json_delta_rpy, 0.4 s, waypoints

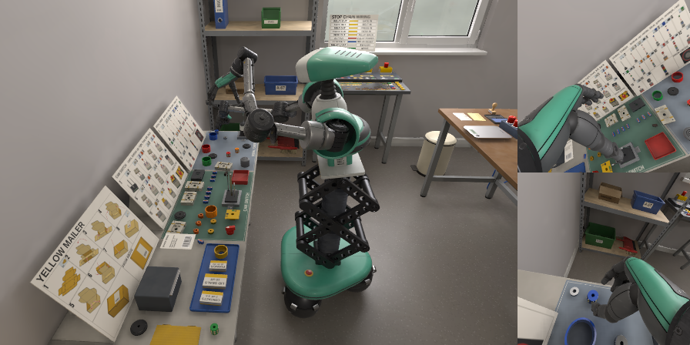R 641 -528 56, 38 -9 -92, -22 -97 0, 24, tips 15 19 124, 15 73 125, 7 43 74, -10 40 65, -21 39 59. L 497 -9 421, 0 0 -100, -100 0 0, 96, tips 15 12 123, 21 -106 124, 4 -106 125, -13 -107 122, -28 -104 102. Base. Camera 264 1346 942, 6 -83 -55, -100 -6 -1

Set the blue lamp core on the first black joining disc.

{"right": {"position": {"x": 4.2, "y": -0.3, "z": -8.4}, "rotation": {"roll": 0.0, "pitch": 0.0, "yaw": 0.1}, "grip": 0.24, "thumb": {"thumb_x": -0.2, "thumb_y": 1.3, "thumb_z": 0.3}, "index": {"index_x": 0.0, "index_y": 0.7, "index_z": 0.0}, "middle": {"middle_x": 0.0, "middle_y": 0.1, "middle_z": 0.3}, "ring": {"ring_x": 0.0, "ring_y": 0.0, "ring_z": 0.2}, "little": {"little_x": 0.0, "little_y": 0.0, "little_z": 1.1}}, "left": {"position": {"x": 0.3, "y": 0.1, "z": -0.3}}, "base": {"forward": 0.0, "left": -0.1, "turn_left": 0.0}}
